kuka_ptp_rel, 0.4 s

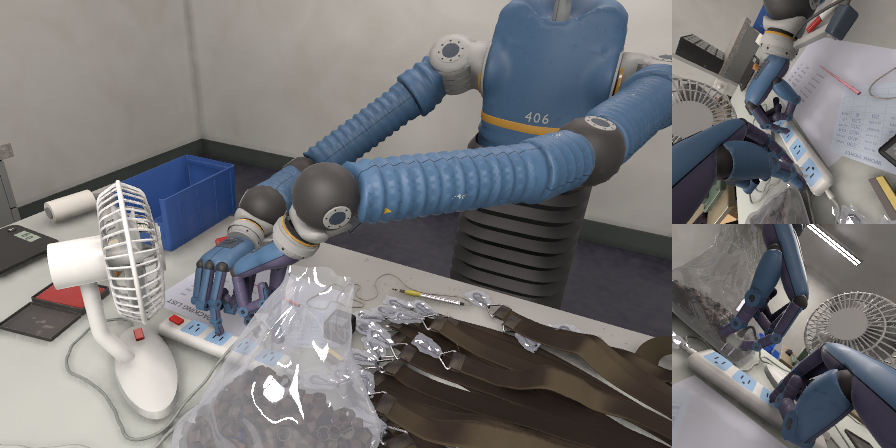R joints 52 38 -34 89 -155 41 -144, 980 -314 784, 54 18 -82, 83 1 55, 0, tips 22 47 90, 15 42 142, 6 35 80, -9 31 71. L joints 94 -9 -79 31 95 -64 -56, 985 -214 822, 20 12 -97, -6 99 11, 7, tips 17 -27 145, 15 -60 143, 7 -37 72, -9 -36 58. Torso joints 234. Camera 1455 145 1300, -78 -42 -46, -48 88 2

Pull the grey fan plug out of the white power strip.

R: PTP_REL {A1 0.13, A2 0.05, A3 0.05, A4 0.16, A5 0.02, A6 0.18, A7 0.03}
L: PTP_REL {A1 -0.33, A2 7.97, A3 -3.34, A4 15.69, A5 -0.76, A6 2.03, A7 8.52}
L: GRIP(0.0)
SET_torso({t1 -1.6})
